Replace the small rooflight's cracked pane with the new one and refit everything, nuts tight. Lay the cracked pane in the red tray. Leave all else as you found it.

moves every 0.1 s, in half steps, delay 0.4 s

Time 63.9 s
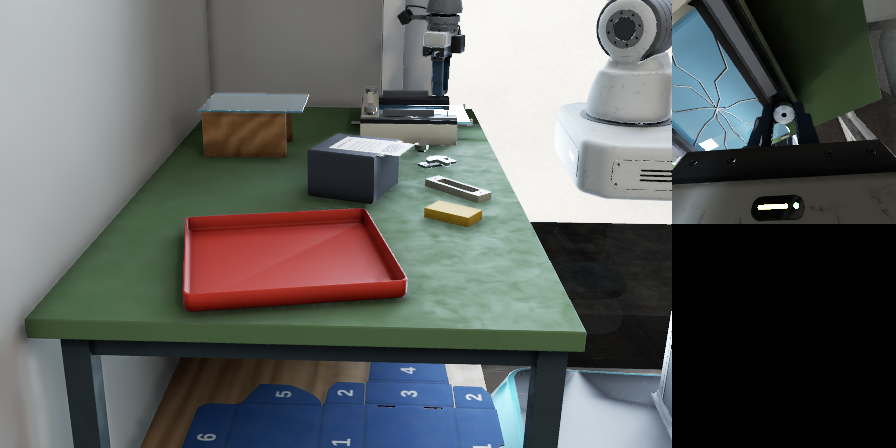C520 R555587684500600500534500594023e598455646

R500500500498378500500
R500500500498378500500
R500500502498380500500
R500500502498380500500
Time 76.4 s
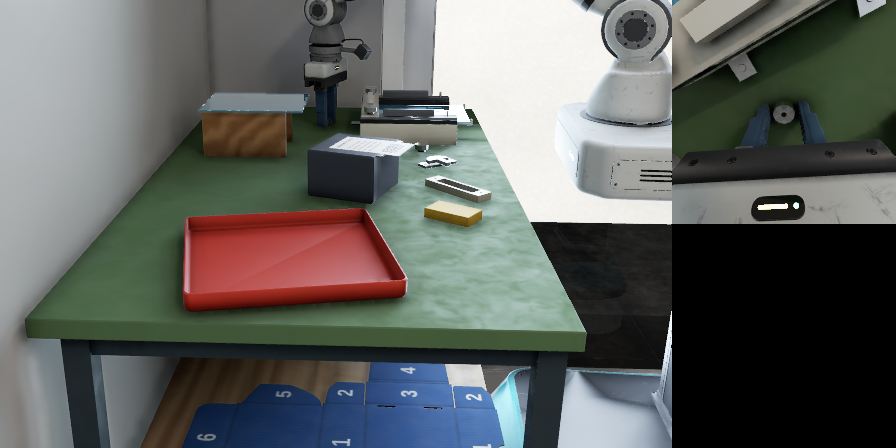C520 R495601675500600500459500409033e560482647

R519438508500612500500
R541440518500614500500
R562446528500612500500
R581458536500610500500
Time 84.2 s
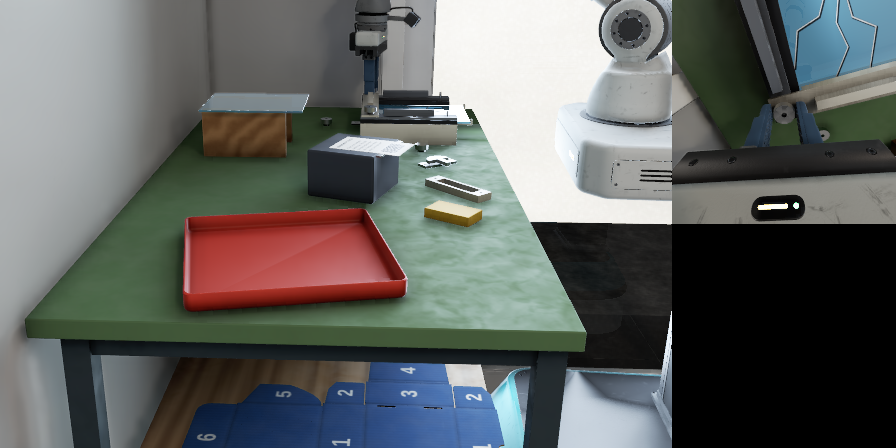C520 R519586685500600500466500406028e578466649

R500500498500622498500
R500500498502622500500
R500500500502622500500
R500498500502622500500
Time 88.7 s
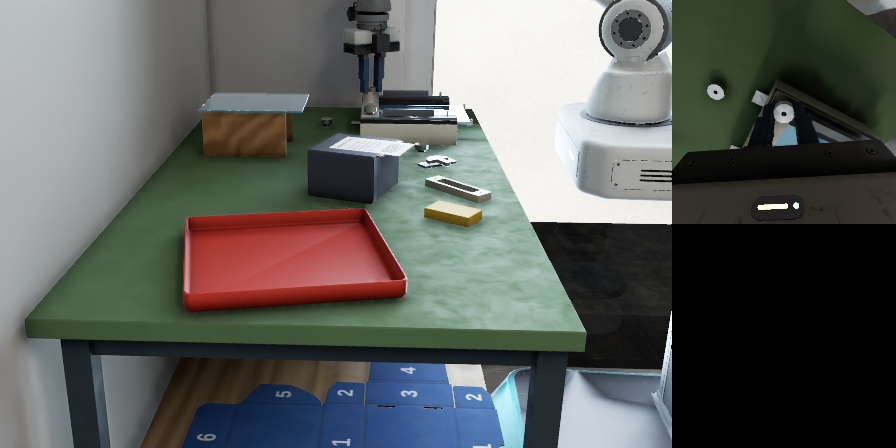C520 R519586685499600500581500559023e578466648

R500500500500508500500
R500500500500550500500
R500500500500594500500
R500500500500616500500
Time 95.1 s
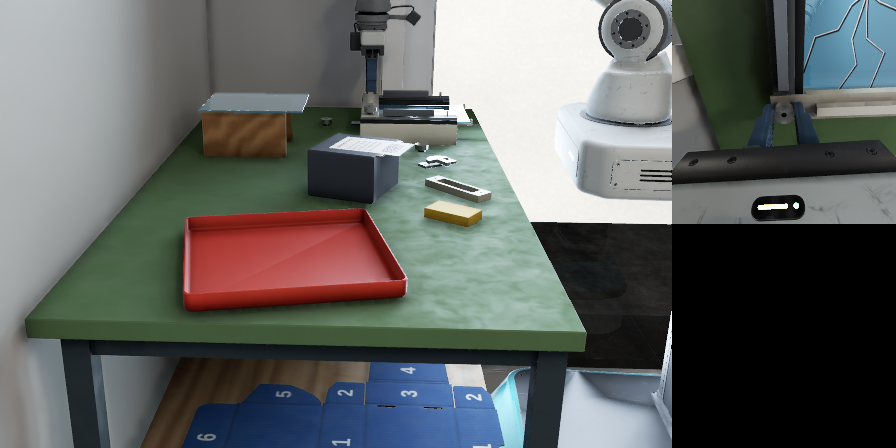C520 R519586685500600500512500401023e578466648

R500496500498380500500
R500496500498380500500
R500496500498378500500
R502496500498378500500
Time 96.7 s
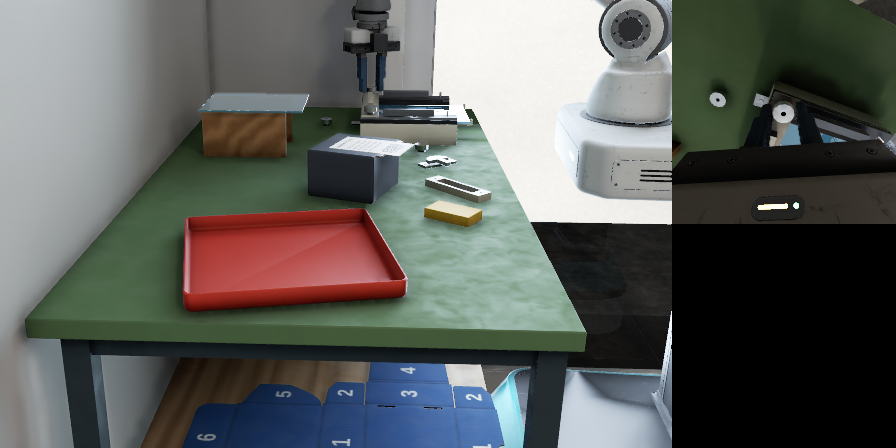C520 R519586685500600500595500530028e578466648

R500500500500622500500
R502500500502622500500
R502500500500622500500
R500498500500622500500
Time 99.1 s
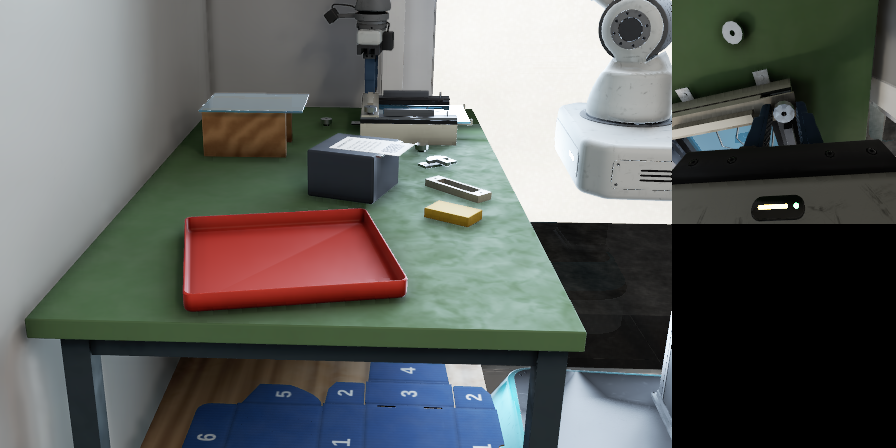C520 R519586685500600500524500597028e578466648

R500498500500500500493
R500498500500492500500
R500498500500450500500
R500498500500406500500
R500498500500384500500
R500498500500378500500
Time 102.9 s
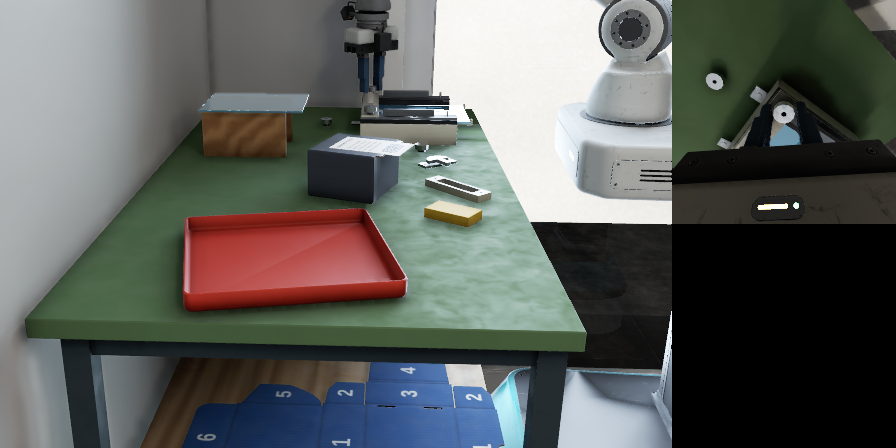C520 R519586685500600500577500564028e578466648

R500500500500622498500
R500500500502622500500
R500498498502622500500
R500498498500622500500
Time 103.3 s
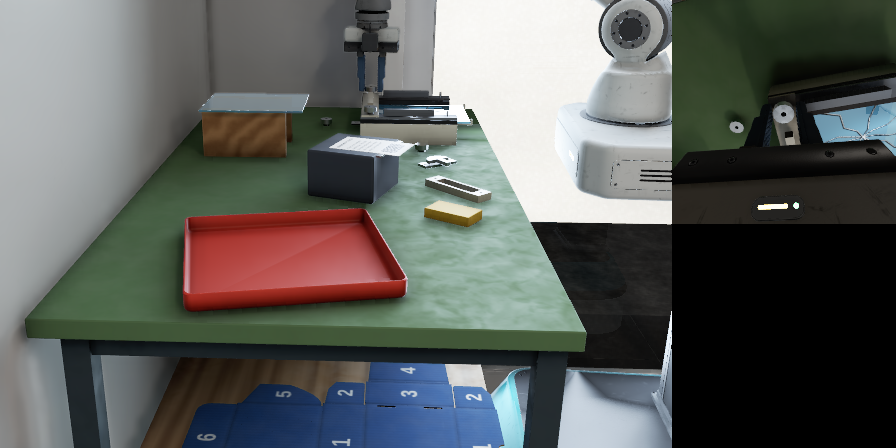C520 R519585685500600500597500475028e578466648

R500500500500622500500
R500500502500622500500
R500500500500622500500
R500500500500622500500
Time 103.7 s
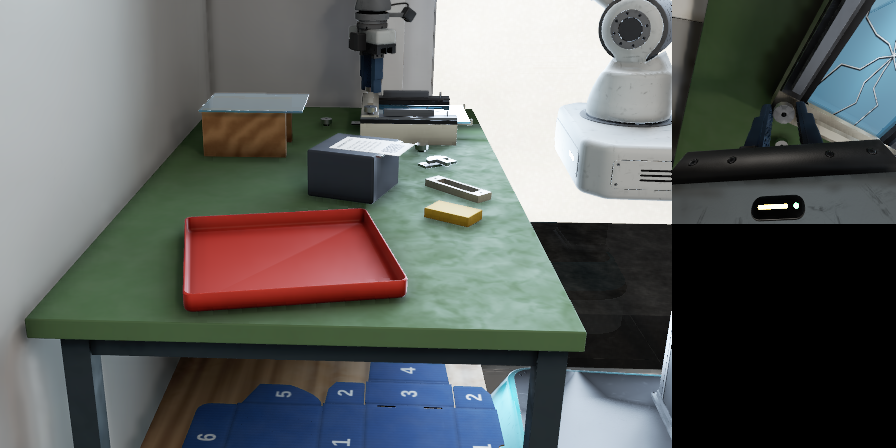C520 R519586685500600500542500409028e578466648

R502500500500620498500
R502500500500620498500
R500500500502622500500
R500498500502622500500
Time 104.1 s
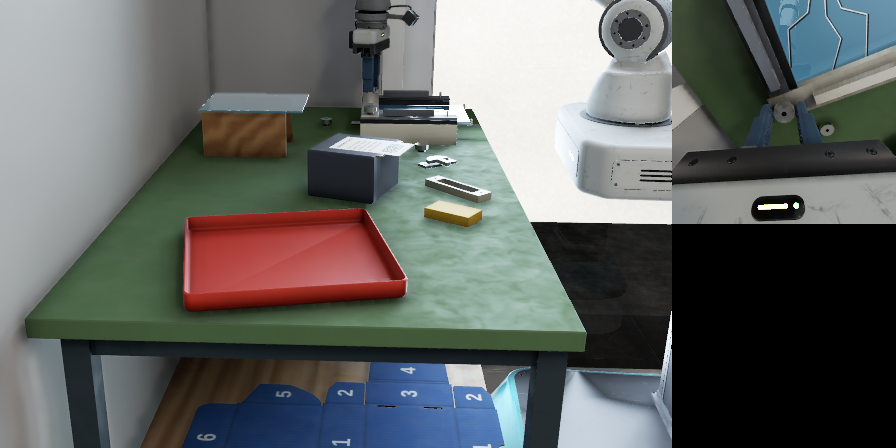C520 R519585685500600500456500410028e578466648

R500498500500622500500
R500500500500622500500
R500500500502622500500
R500500498502622500500
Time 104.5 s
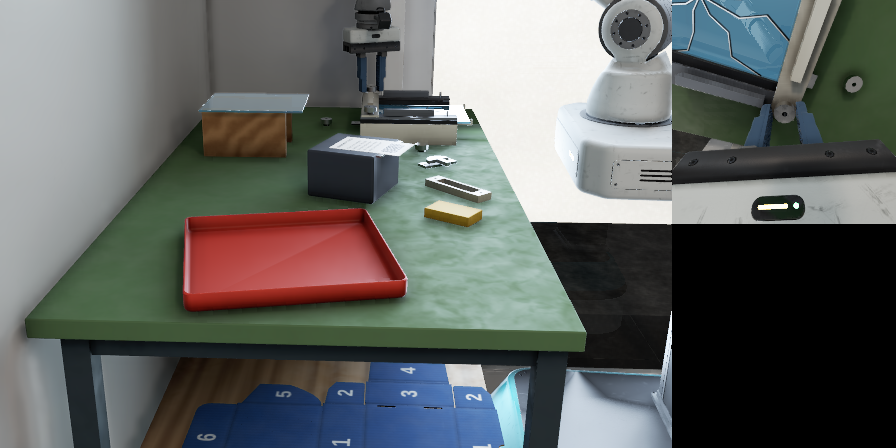C520 R519586685500600500406500466028e578466648

R500498500500622500500
R500500500500622500500
R500500500502622500500
R500500500502612500490
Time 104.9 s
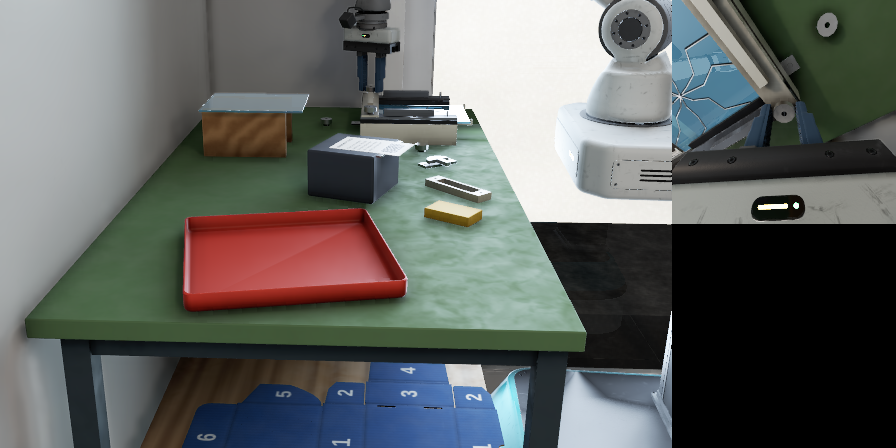C520 R519586685500600500421500561028e578466648

R500498500500572500500
R500500500500528500500
hold
hold
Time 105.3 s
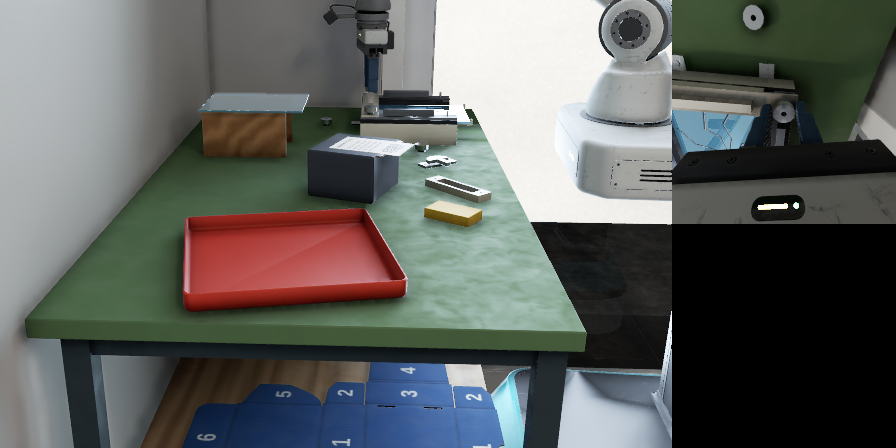C520 R519586685500600500486500599028e578466648

hold
R500500500500500500493
R500500500500500500504
hold
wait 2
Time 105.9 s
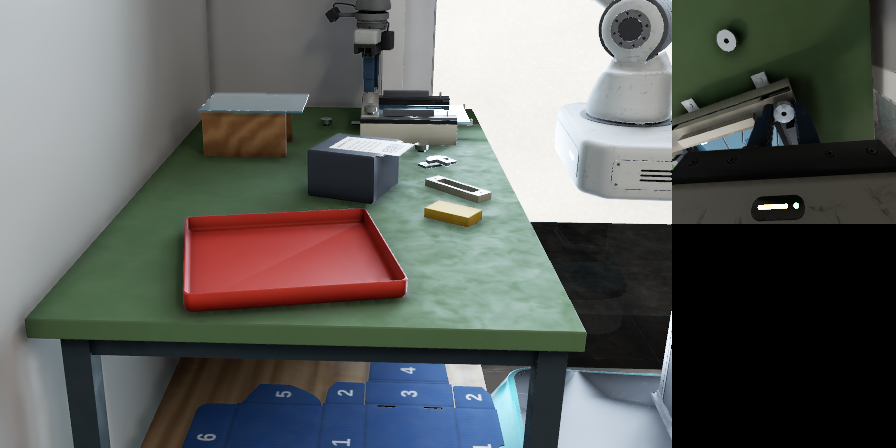C520 R519585685500600500529500596023e578466648

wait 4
R500502500
hold
hold
R500502500500450500500
R500502500500402500500
R500502500500380500500
R500502500498378500500
R500502500498376500500
R500502500498376500500
R500502500498378500500
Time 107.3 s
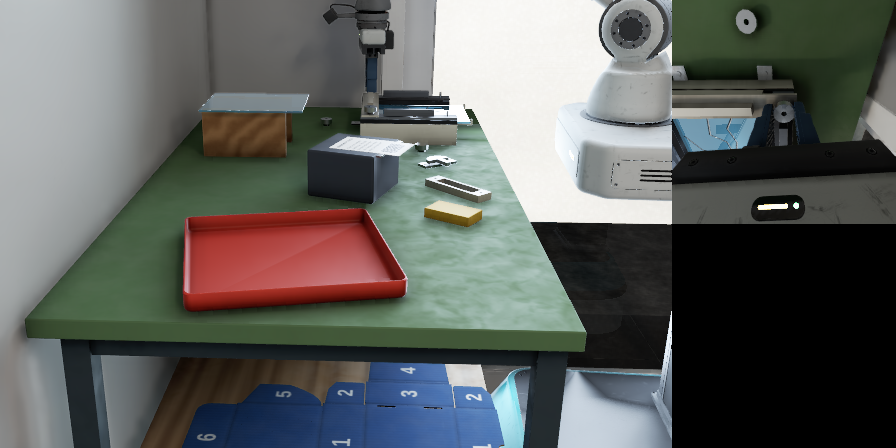C520 R519585685500600500495500600023e578466648

R500502500498378500500
R500502500498378500500
R500502498498378500500
R502502498498378500500
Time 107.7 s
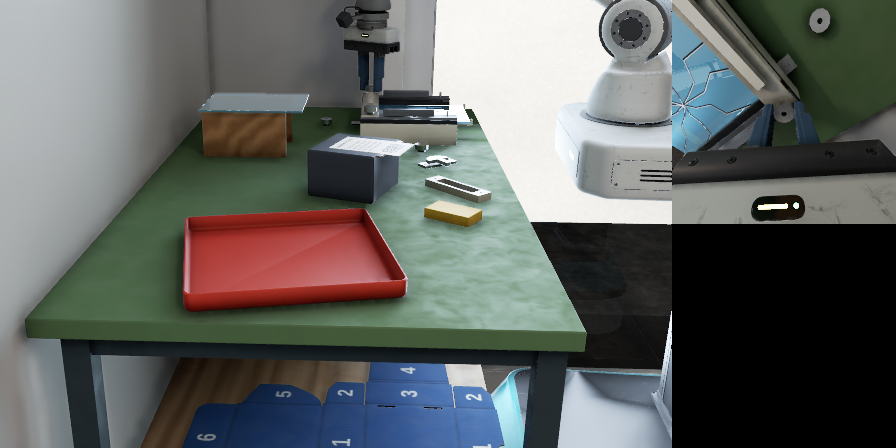C520 R519585685500600501414500550023e578466648

R502502498498376500500
R502502498498376498500
R502502500498378498500
R502502500498378498500
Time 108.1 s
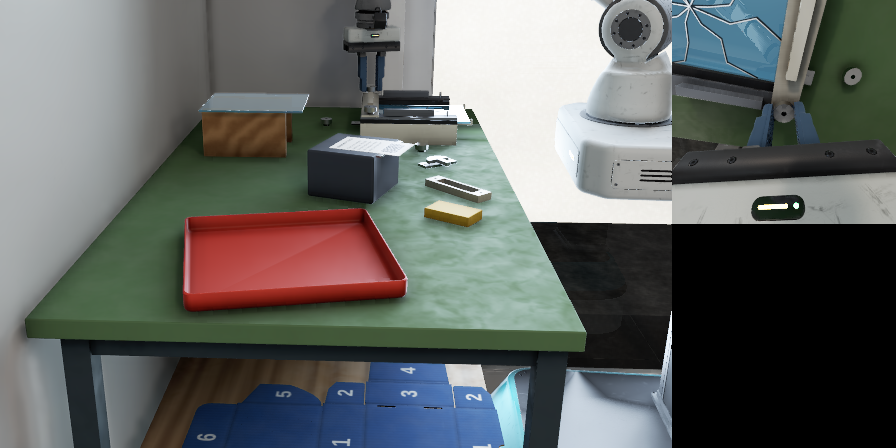C520 R519585685499600501406500465023e578466648

R500502500498378500500
R500502500500378500500
R502502500500378500500
R502502498500378500500
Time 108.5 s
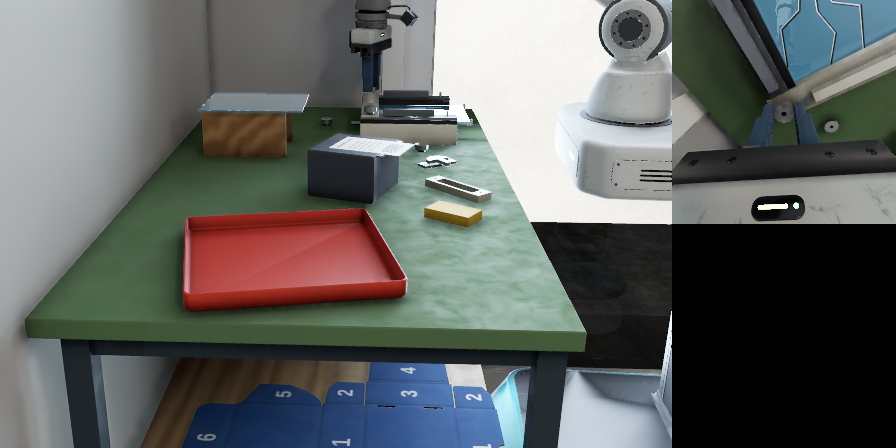C520 R519585685500600500468500405023e578466648

R502502500498378500500
R500502500498378500500
R500502500500378500500
R500500500500378500500
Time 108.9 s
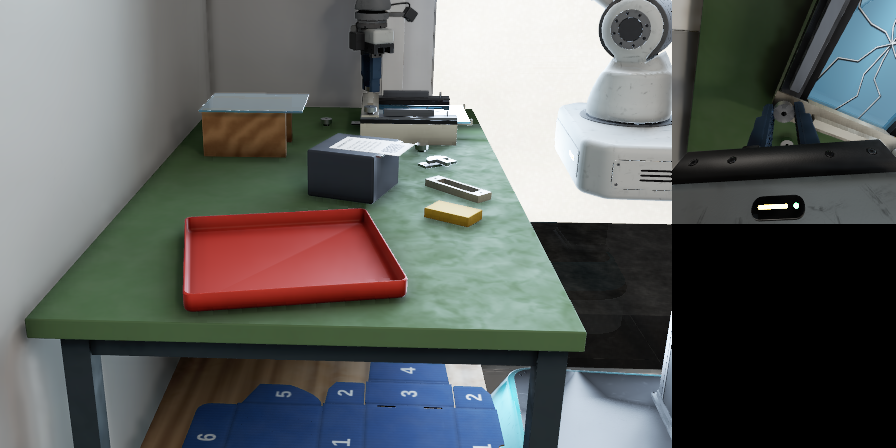C520 R519585685500600500553501415023e578466648

R502498500500378500500
R500496500500378500500
R500496500500386500500
R500496500500428500500
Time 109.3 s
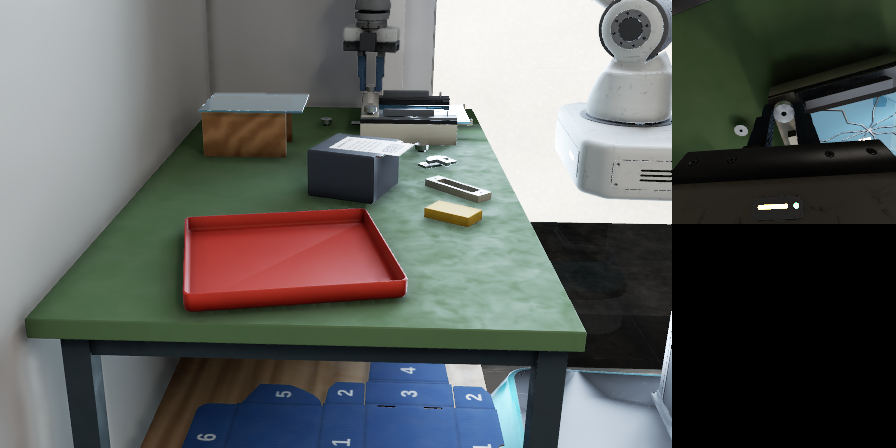C520 R519585685500600500599500488023e578466648

R500498500500472500500
hold
hold
R500496500500514500500
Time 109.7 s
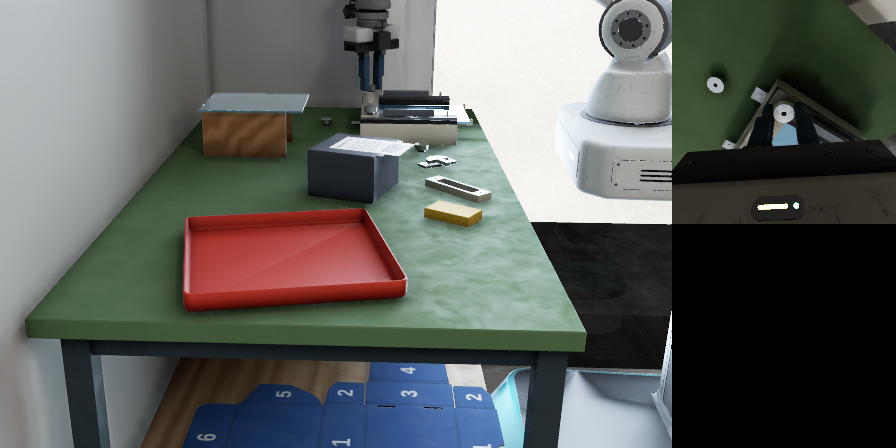C520 R519585685500600501581500559023e578466648

R500490500500532500500
R500482500500558500500
R500476500500580500500
R492474500500594500500
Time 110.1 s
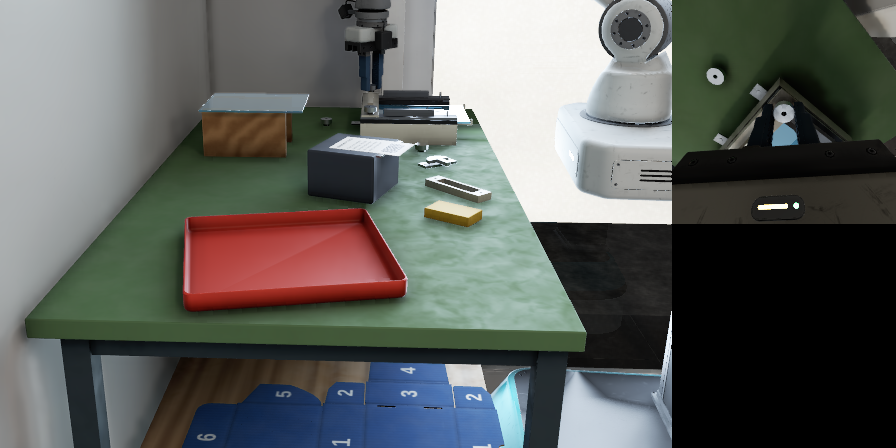C520 R519585685500600501573500568023e579466648

R481478503500600500500
R459488502500602500500
R440500503500604500500
R428514505502604500500
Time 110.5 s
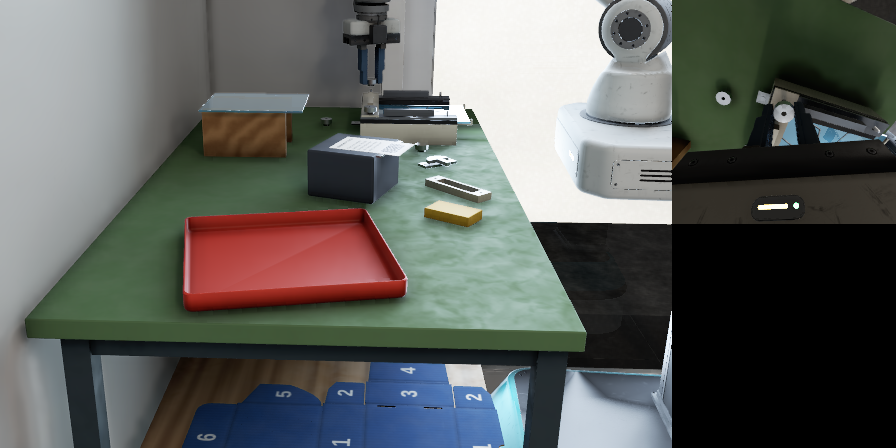C520 R519581685500600500596500528023e580464647

R430528505502604500500
R440546503500604500500
R455560504500604500500
R473564503502604500500
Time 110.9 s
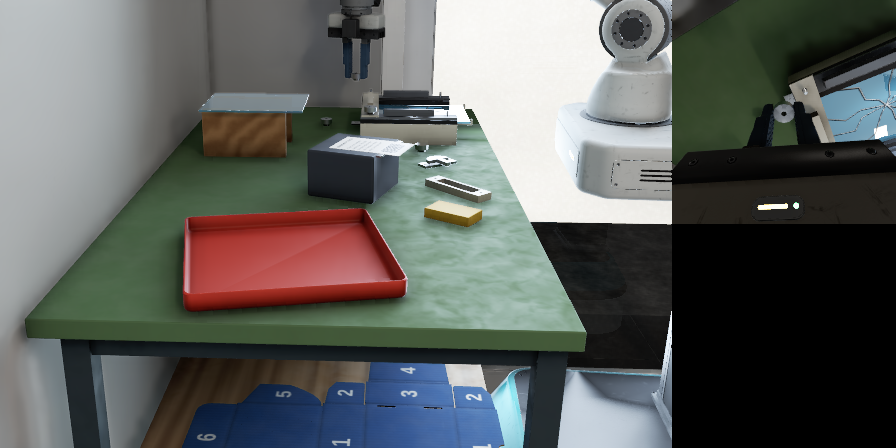C520 R509579686500600500589500455023e576467647

R487560502502604500500
R496552499502598502500
R498542500500590502500
R500528500500568500500
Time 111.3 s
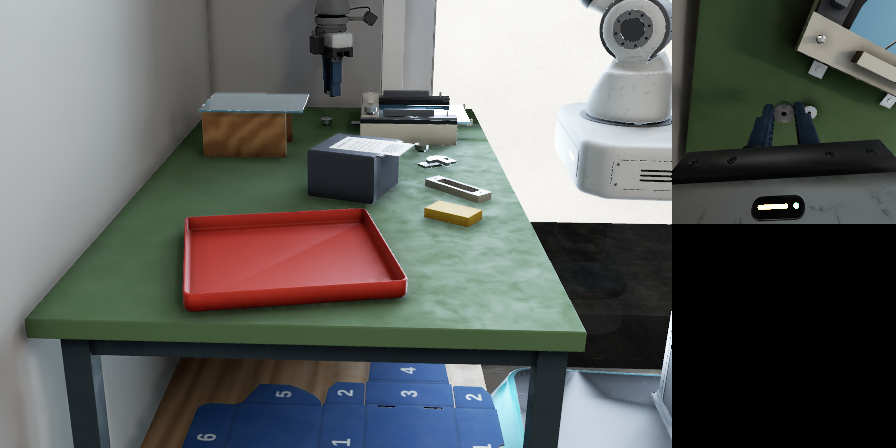C520 R498588686501600500543500410023e566477650

R502518500500546500500
R500508500500522500500
R502506498500508500500
hold
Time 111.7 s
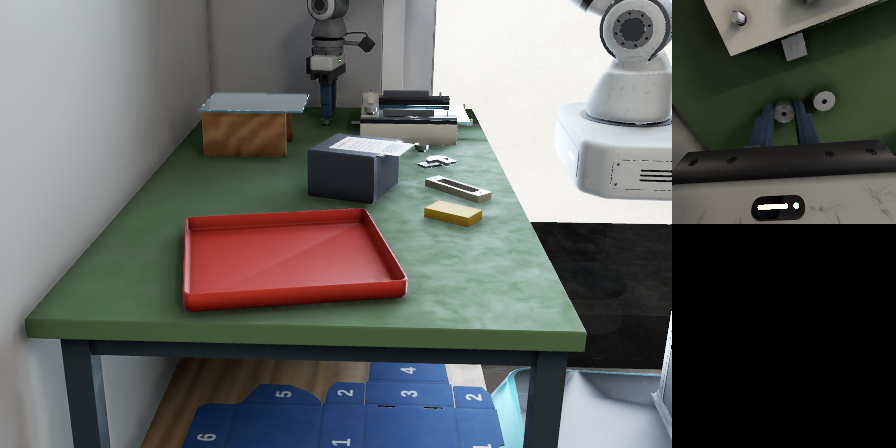C520 R496599687500600500473500404023e561484652

hold
R500500500
hold
hold
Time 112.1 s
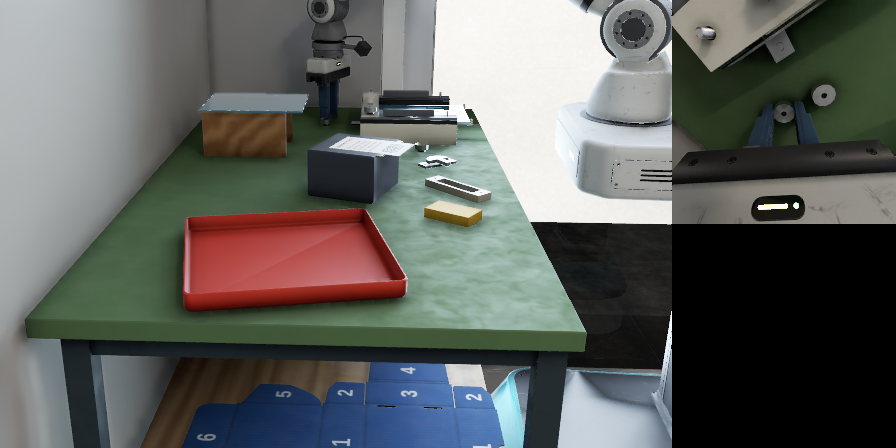C520 R496601687500600500453500412023e560485653

hold
R500500500500500500510
hold
hold
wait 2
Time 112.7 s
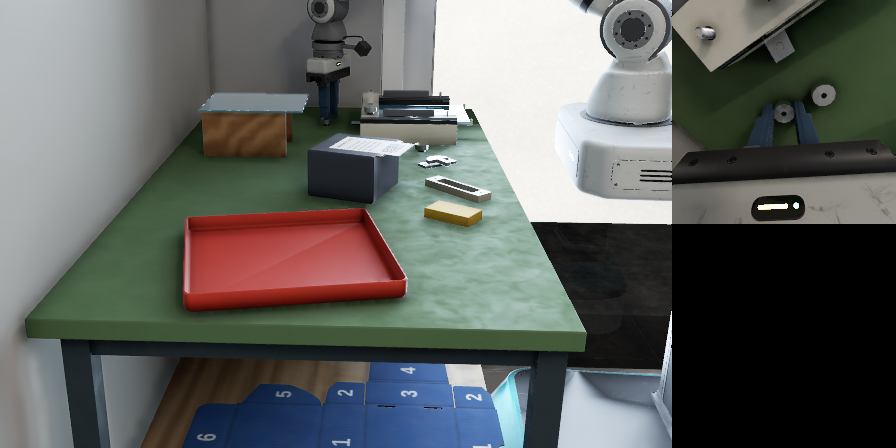C520 R496601687500600500453500412023e561485653

hold
R500492500
R502482500
R502460498
R503442494500504500500
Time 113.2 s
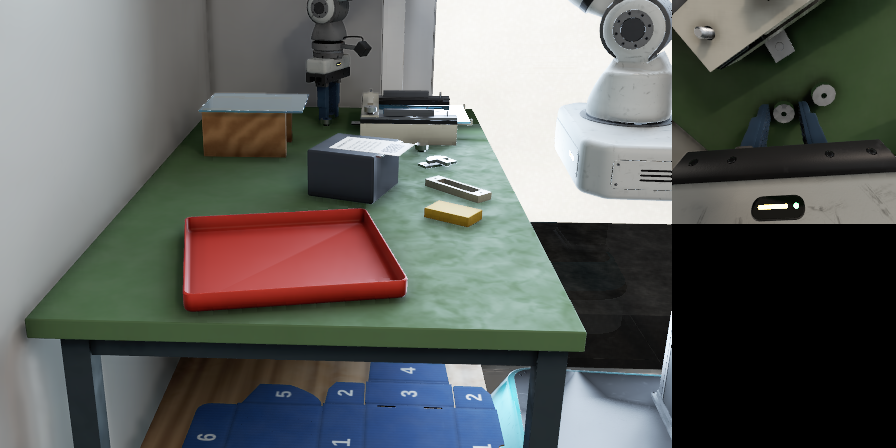C520 R496601687500600500453500412033e560485653

R509434475500522500500
R521436451500544500500
R533444421500570500500
R544456396500592500500
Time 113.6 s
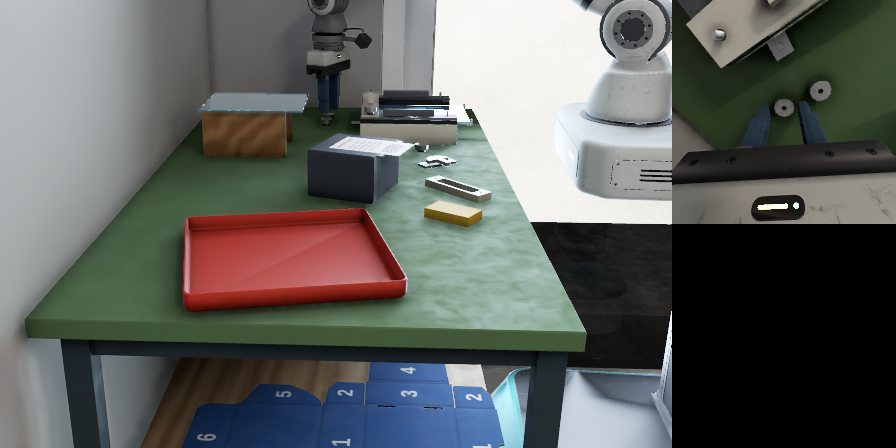C520 R496595686500600500453500412033e562482652

R551472381500604498500
R554482378500606498500
R553488380500604500500
R550490387500596500500
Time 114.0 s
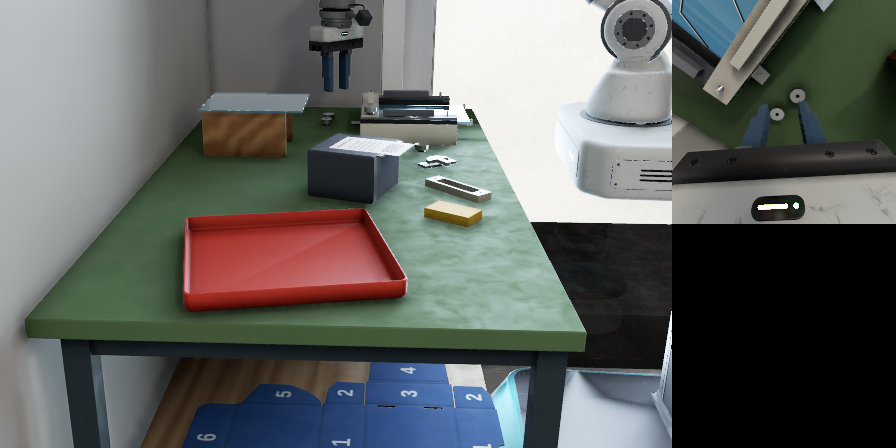C520 R502582674499600500423500436033e569472645

R537494413500574500500
R523496445498550500500
R511498476498524500500
R503500493498508500500
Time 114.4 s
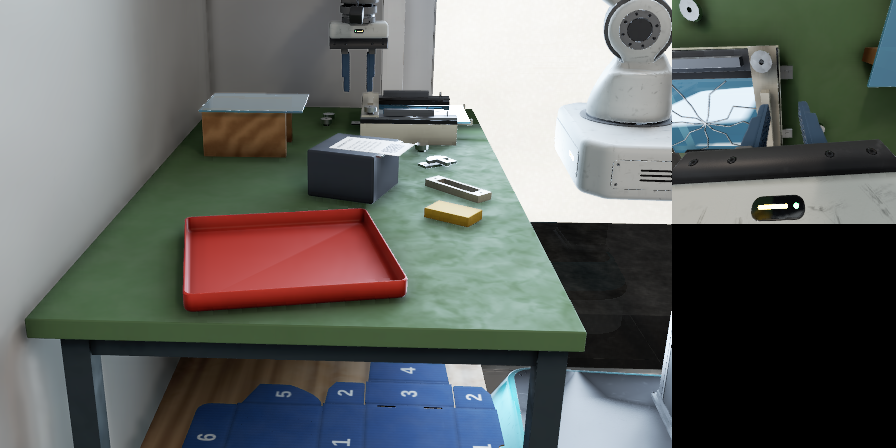C520 R511579652500600501400500498033e579460631

R500500498
R500500500500500500500
hold
R500500500
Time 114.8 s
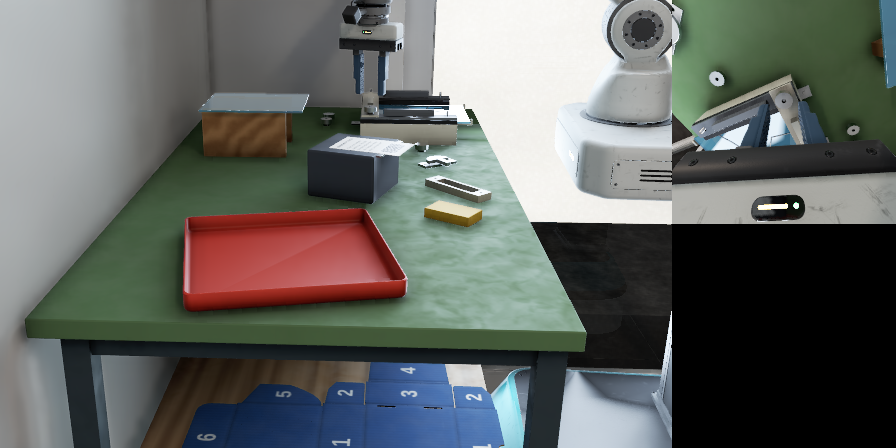C520 R517578638500600500407500536033e583457625

R500500500500502500500
R500502500500512500500
R500504500500526500500
R500506500500550500500
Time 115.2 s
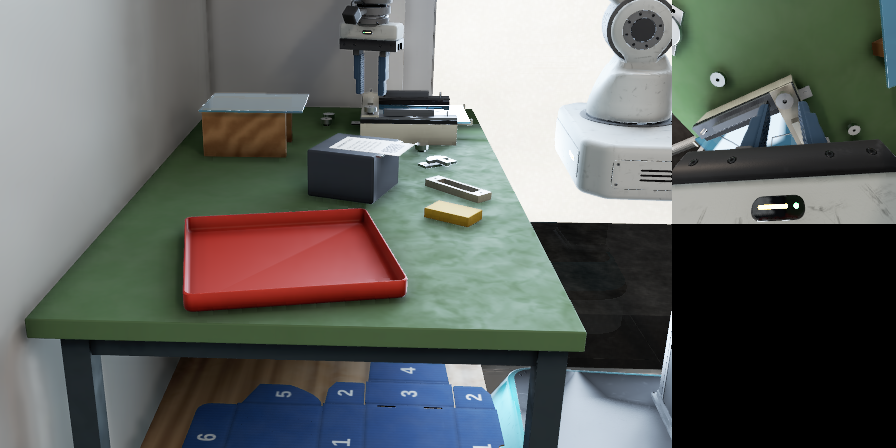C520 R517578638500600500407500537033e584457625

R500508500500572500500
R500512500500586500500
R500514500502592500500
R500514500502590500500
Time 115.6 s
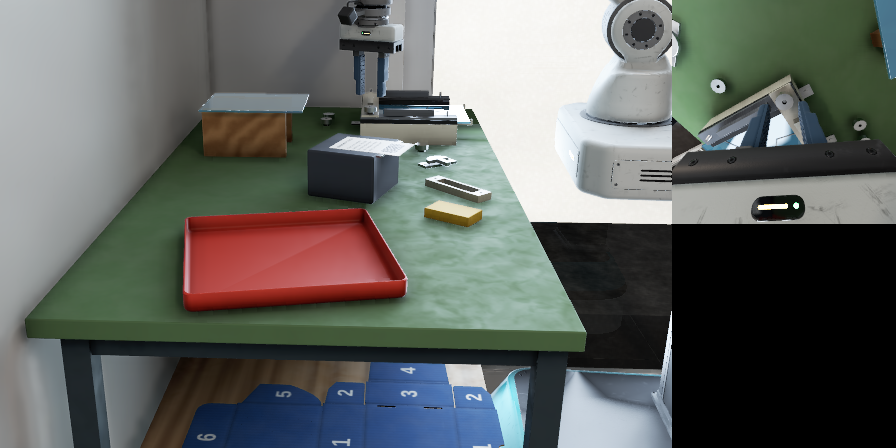C520 R517579638500600500411500545033e583457625

R500514500500578500500
R502518500500556500500
R502522500500534500500
R500518498500516500500
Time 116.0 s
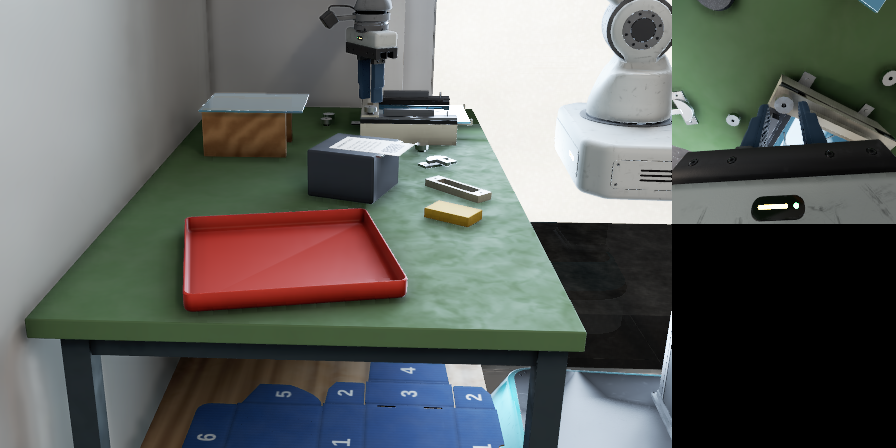C520 R517581638500600500458500591033e582458625

R500512500500504500484
R500506500
hold
hold
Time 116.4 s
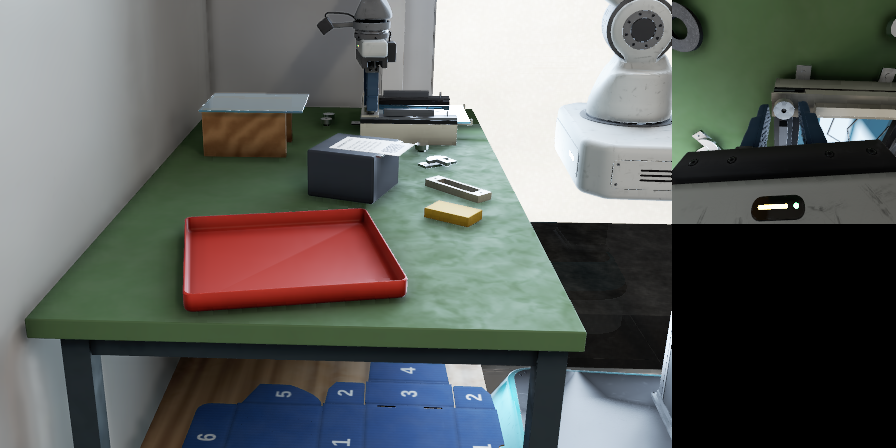C520 R517585638500600500493500600033e579459626

hold
R500500500500500500493
R500500500500500500504
hold
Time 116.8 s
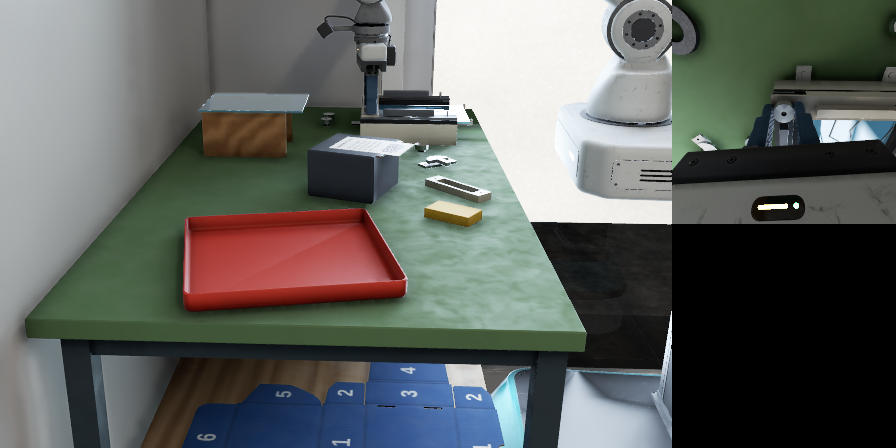C520 R517587638500600500494500600024e578460626

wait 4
R500500500500452500500
R500500500500402500500
R500500500498380500500
R500500500498378500500
R500500498498378500500
R500500498498378500500
R500500498498378500500
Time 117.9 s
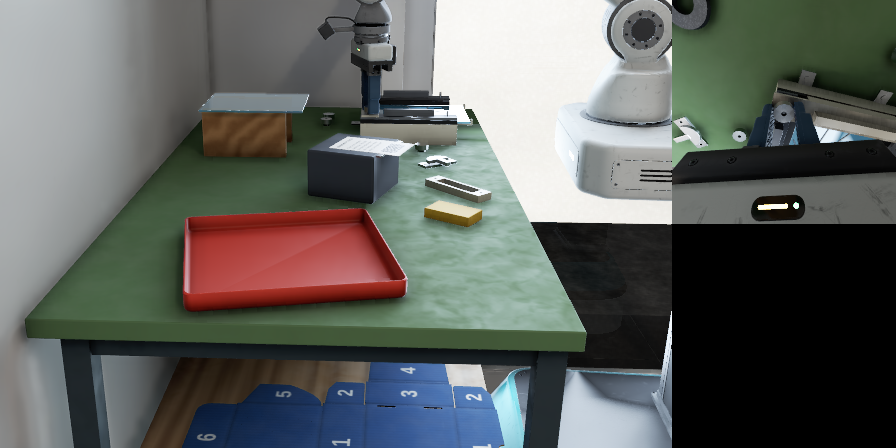C520 R517587638500600500461500592024e578460626

R500500498498378498500
R500500498498378498500
R502500498498378498500
R502500498498378498500
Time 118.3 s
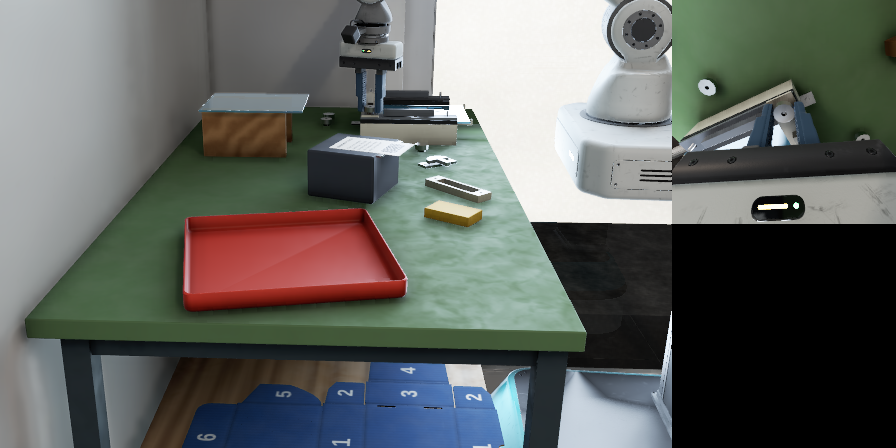C520 R517586638500600501404499528024e579460626

R502500498498378498500
R502500498499380496500
R502500498499380496500
R502500498500378498500
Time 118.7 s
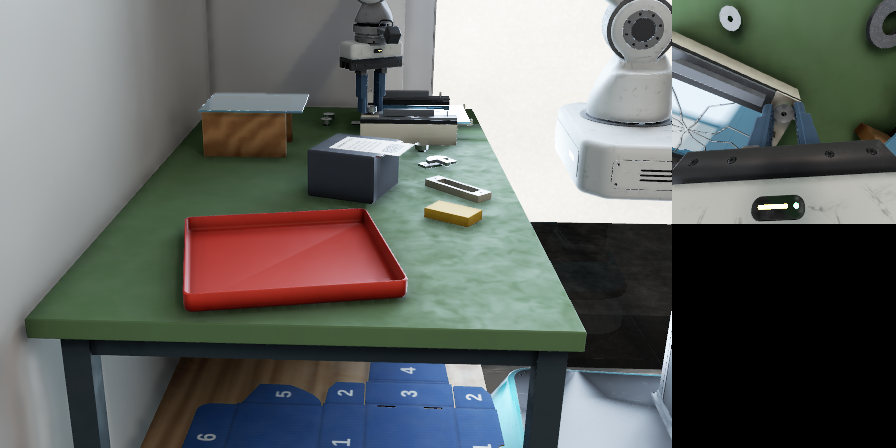C520 R517586638499600501418499443024e579460626

R502500500500378500500
R502500500500378498500
R502500500500378500500
R502500500500378500500
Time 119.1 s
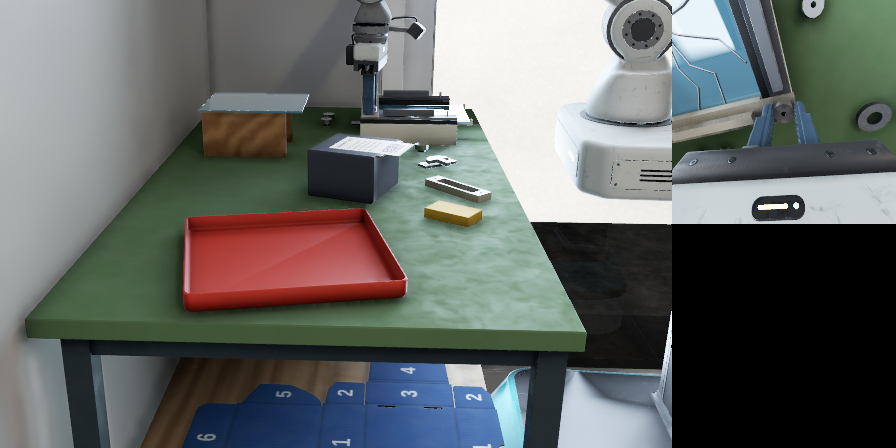C520 R517586638500600500492500400024e578460626

R502500500500378500500
R502500500498378498500
R502500500498378498500
R502500500498378498500
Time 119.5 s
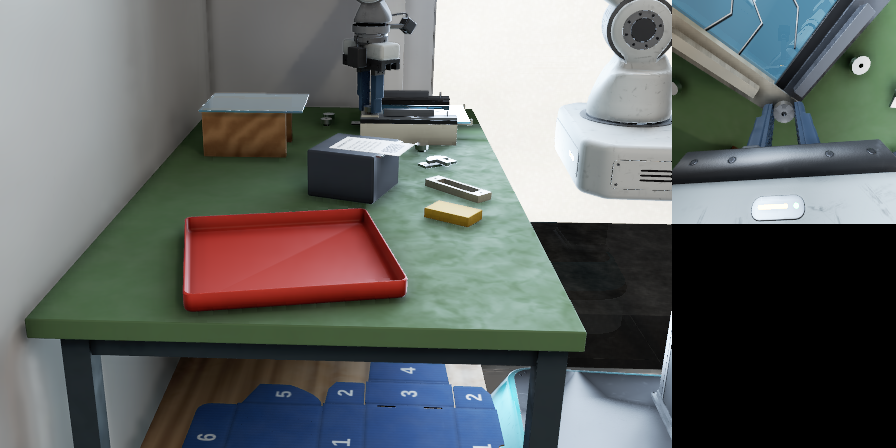C520 R517586638500600500572500431024e578460626

R502500500498380498500
R502500500498380498500
R500500500498386498510
R500500500500426498504
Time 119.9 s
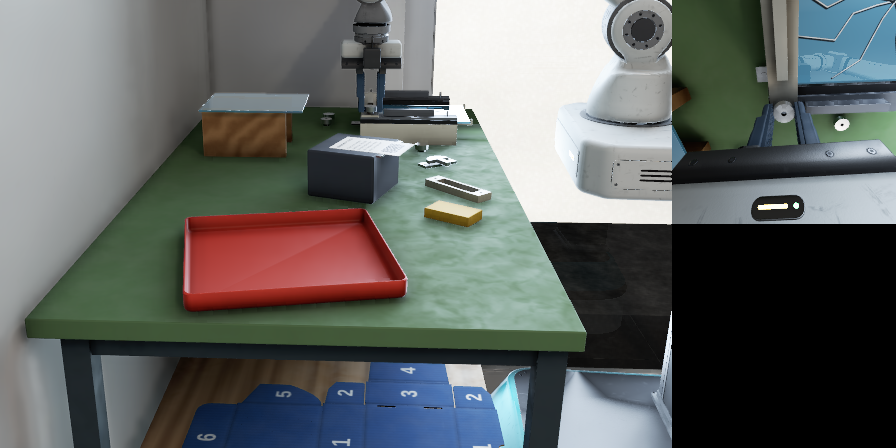C520 R517586638499600500599501512024e579460626

hold
R500500500500496500500
R500500500500508500500
R502500500500550500500
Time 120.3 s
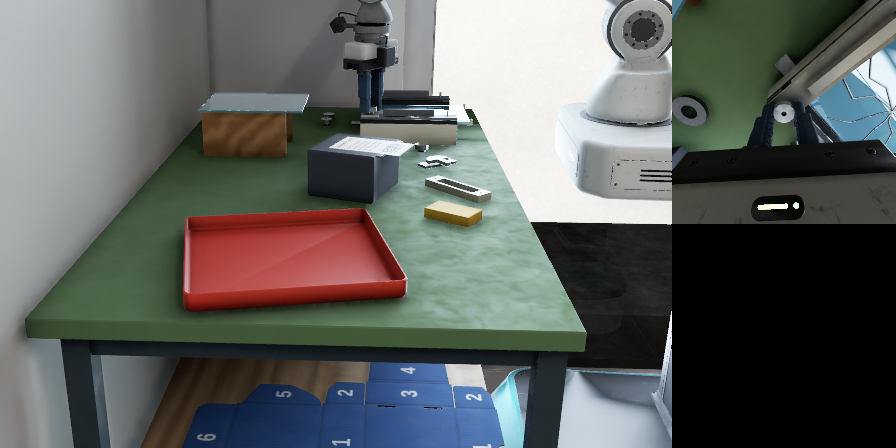C520 R517586638500600500555500583024e579460626

R500500500500594500500
R500498500500616500500
R500498500500622500500
R500500500500622500500
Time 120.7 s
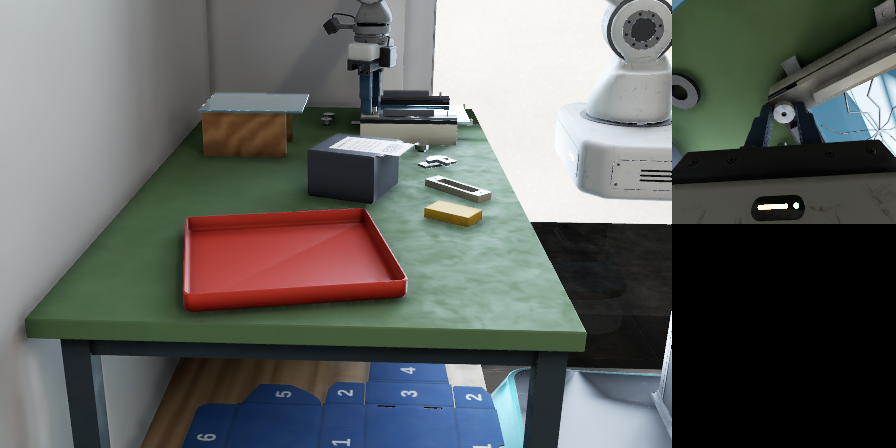C520 R517586638500600500545500589028e578460626

R500500500502622500500
R500500500502622500500
R500500500500622500500
R500500500500622500500
